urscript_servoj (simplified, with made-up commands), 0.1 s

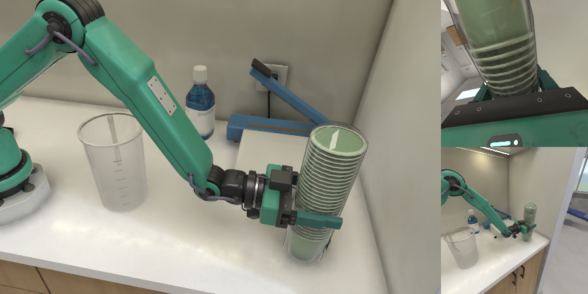R joints 1 48 99 -57 2, 699 -11 151, 100 -2 0, 2 100 4, 76. Camera 566 -431 553, -13 79 -59, 98 18 3
servoj([0.0164, 0.8432, 1.7334, -1.0024, 0.0365])
rq_move(79)

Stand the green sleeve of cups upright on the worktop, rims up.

rq_move(1)
